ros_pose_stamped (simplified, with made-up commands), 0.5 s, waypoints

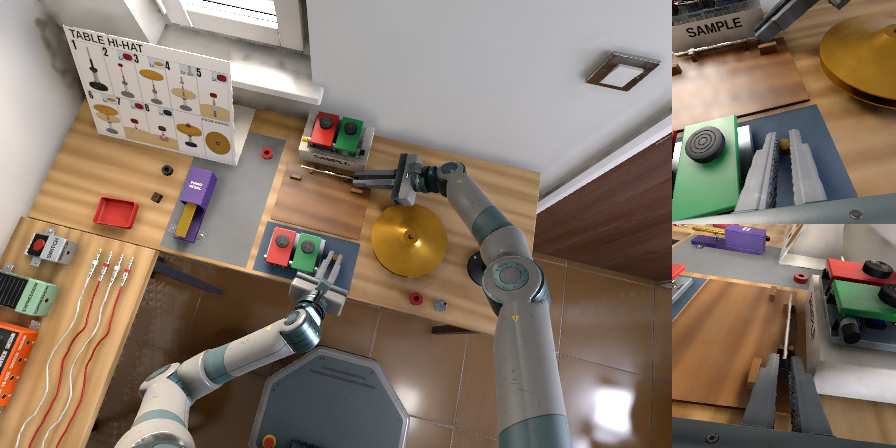R 743 106 29, 0 86 -51, 100 0 0, 13. L 513 118 19, 77 -9 -63, -12 -99 0, 14. Base. Camera 313 74 1051, 27 6 -96, 25 -97 1
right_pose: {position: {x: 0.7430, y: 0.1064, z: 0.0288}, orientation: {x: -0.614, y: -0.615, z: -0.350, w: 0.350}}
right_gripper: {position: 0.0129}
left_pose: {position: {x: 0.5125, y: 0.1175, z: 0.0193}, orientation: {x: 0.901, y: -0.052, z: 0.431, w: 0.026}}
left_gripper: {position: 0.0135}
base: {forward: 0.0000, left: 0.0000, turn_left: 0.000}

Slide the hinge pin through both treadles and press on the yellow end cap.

right_pose: {position: {x: 0.7437, y: 0.1069, z: 0.0293}, orientation: {x: -0.614, y: -0.616, z: -0.349, w: 0.349}}
right_gripper: {position: 0.0001}
left_pose: {position: {x: 0.5106, y: 0.1228, z: 0.0668}, orientation: {x: 0.913, y: -0.009, z: 0.406, w: 0.046}}
left_gripper: {position: 0.0000}
